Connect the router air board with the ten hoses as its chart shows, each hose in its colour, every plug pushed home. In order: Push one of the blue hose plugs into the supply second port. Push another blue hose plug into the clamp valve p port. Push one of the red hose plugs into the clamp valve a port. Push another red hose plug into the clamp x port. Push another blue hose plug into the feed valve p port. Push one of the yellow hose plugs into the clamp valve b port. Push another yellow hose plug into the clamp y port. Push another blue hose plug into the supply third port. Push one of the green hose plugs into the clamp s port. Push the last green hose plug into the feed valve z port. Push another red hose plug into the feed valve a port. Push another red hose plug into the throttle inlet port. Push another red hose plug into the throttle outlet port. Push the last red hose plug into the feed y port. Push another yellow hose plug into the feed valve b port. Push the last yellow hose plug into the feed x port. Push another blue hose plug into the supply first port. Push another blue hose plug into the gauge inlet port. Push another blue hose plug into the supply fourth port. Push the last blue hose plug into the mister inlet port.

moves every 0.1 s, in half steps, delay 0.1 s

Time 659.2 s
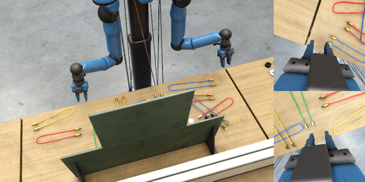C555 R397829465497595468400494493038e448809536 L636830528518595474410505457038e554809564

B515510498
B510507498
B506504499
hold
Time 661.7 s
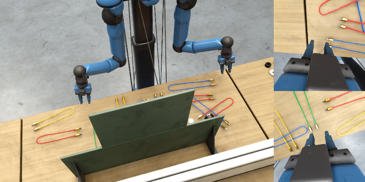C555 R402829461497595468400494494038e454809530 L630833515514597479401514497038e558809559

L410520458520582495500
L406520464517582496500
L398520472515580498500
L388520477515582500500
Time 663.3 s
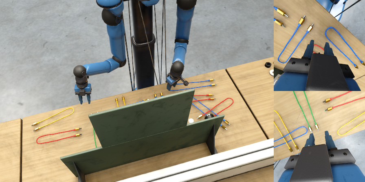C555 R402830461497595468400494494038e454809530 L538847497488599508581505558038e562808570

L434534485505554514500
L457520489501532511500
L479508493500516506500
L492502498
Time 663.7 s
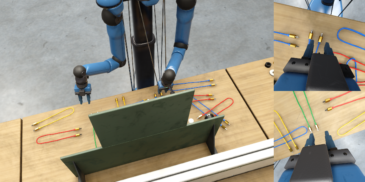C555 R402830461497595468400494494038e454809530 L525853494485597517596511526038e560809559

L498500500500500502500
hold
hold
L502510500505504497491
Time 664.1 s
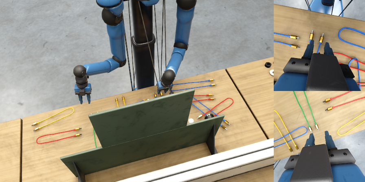C555 R402829461497595468400494494038e454809530 L524854494484597517596512525038e560809559

L501522502510508494500
L501534502517512492500
L503542505521514491500
L503540503517510492500
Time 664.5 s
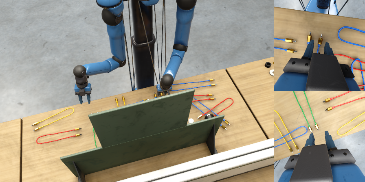C555 R402829461497595468400494494038e454809530 L525859495490596527598505519038e558809555

L501534502512506495500
L500522502
L500512500
L502506500500500500500
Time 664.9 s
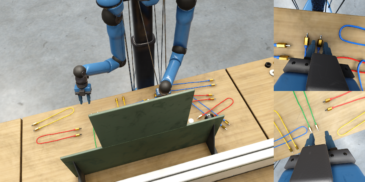C555 R402829461497595468400494494038e454809530 L525866495494594535599501515029e556808549

L502506500500500500471
hold
hold
hold
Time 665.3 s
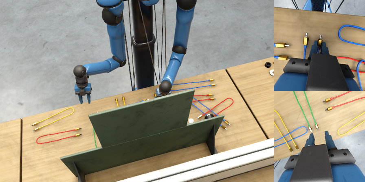C555 R402829461497595468400494494038e455809530 L525866495495593535599500515016e556808549

hold
hold
R511502497503490503500 L498492500495498503500
R526506494506476508500 L503478497491496504500
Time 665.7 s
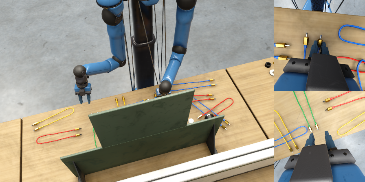C555 R402830461497595469400494493038e454809530 L525866495495594535599500515016e556808549

R549512494509456513500 L517462490487488503500
R570516491513438516500 L536450482483476502500
R586518495514426516500 L563446473479460501500
R596520504515422514500 L586448462480446499500
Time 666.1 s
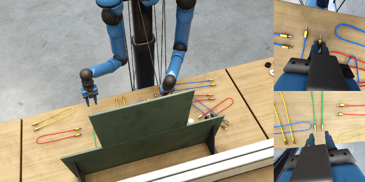C555 R414833459497597476411487456038e457809533 L531857492489597522596505528016e558809554

R597522508514422512500 L600448457484438500500
R597522515514422510500 L604452457485436500500
R601520524515422508500 L604470457491436502500
R605520533513422505500 L604488457497436503500
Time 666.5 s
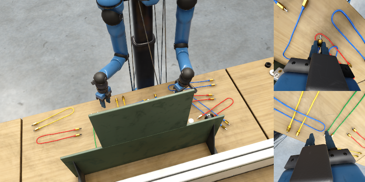C555 R439838463500599488461488409038e458808542 L555846482481598502568512572016e560809558

R606522539514422503500 L606494457499436506500
R603520543512420501500 L606492457496436509500
R600520553513420497500 L604484458493438511500
R600520563514420495500 L595476460495442511500
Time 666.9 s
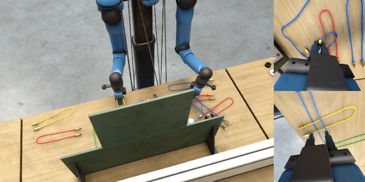C555 R459842471502600497513496401038e455807548 L575844473476597490532517593016e562809552

R600518563512420493500 L570480468498458510500
R600514554511422490500 L544488480498474508500
R599508542507422487500 L521494491499486504500
R599502532504422485500
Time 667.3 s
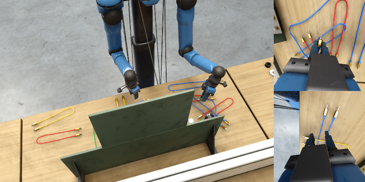C555 R481846483504600507568502426038e448806551 L589840468473594481503521598016e567808546

R601500526504422483500
R601506526506424483500
R596522527512426485500
R588538527514430487500
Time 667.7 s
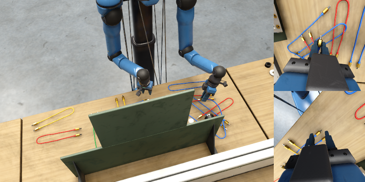C555 R502847490508599515597495477038e447808542 L589840468473594481503521598016e567808545

R565534519511448488500
R541520510506468491500
R520508503501486494500
R508502502501496496500
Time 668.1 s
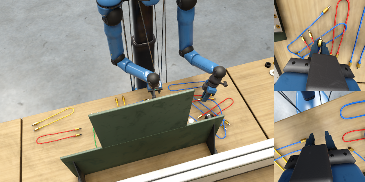C555 R515854493507597524599489512038e453809534 L589840468473594481503520598016e567808545

R502500500
hold
hold
hold
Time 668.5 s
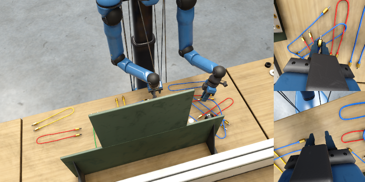C555 R515854493508597525599488512038e453809533 L589840468473594481503521598016e567808545

hold
hold
hold
hold
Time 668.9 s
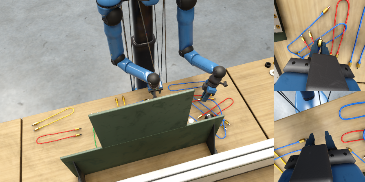C555 R515854493508596525599488512038e453809533 L589840468473594481503521598016e567808545

hold
hold
hold
hold
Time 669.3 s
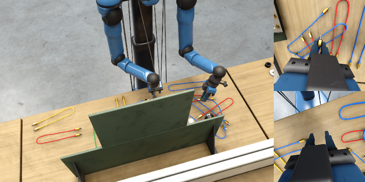C555 R515854493508596525599488512038e453809533 L589840468473594481503521598016e567808545

hold
hold
hold
hold
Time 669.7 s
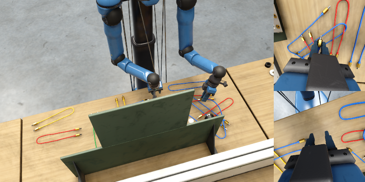C555 R515854493508596525599488512038e453809533 L589840468473594481503521598016e567808545

hold
hold
hold
R494494499500510500500
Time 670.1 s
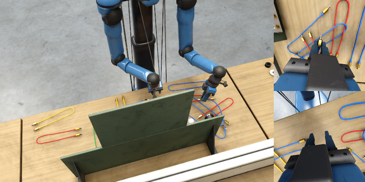C555 R515854493508596525599488512038e453809533 L589840468473594481503521598016e567808545

R487486495500522502500
R476474490501540502500
R466468487503558503500
R461476484506566501500
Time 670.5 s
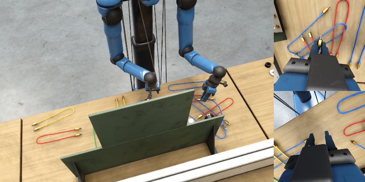C555 R511849492513596523599490489038e451809535 L589840468473594481503521598016e567808545

R461490484508568502500
R461508484510570502500
R461520484510570501500
R463524484512566501500
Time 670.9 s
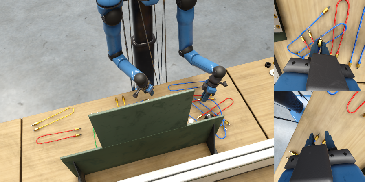C555 R502849488524595520579493439038e448808542 L589840468473594481503521598016e567808545

R465522485512560501500
R474516489510544501500
R483510494506528500500
R492504498502514500500
